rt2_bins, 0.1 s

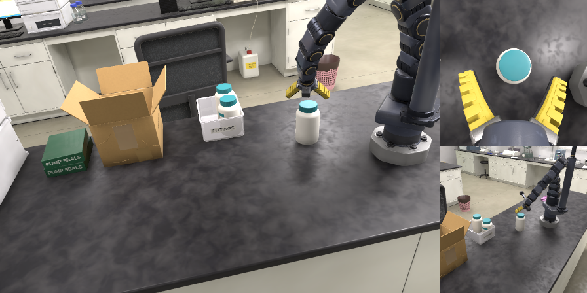R 266 83 177, 20 -55 -81, -95 -32 -1, 78. Camera -95 979 644, 53 -65 -55, -81 -57 -11

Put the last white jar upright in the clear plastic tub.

0 128 127 126 127 129 128 33
